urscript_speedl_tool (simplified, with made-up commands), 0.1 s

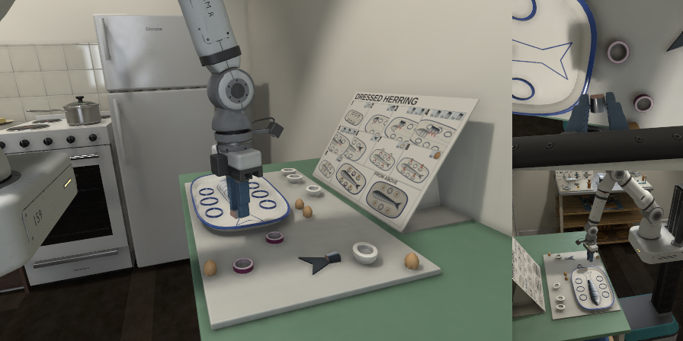R -44 245 559, 1 100 0, 54 0 -84, 22. Camera 327, -1 29 96, 100 4 0

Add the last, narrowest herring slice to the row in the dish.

speedl(in_tool([0.032, -0.119, -0.006, 0.02, -0.03, 1.73]), a=5)
rq_move(205)
